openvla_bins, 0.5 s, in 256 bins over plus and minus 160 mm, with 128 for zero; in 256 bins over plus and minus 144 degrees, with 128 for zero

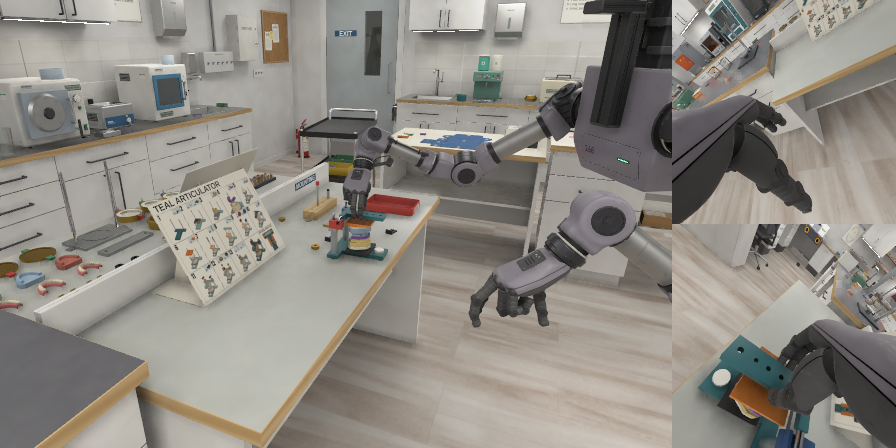R 80 -39 1449, 0 92 39, -34 36 -86, 33, tips 15 23 124, 23 71 125, 5 71 125, -12 43 56, -28 40 50. L 298 162 772, 0 93 37, 100 3 -7, 96, tips 15 10 124, 26 -103 125, 5 -104 125, -11 -40 66, -27 -37 59. Base. Camera 650, 0 -93 -37

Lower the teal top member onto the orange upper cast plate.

129 132 129 128 128 128 48 128 128 128 128 128 128 128 128 128 128 128 128 128 128 128 128 128 128 128 128 128 255 128 128 128 128 128 128 128 128 128 128 128 128 128 128 128 128 128 128
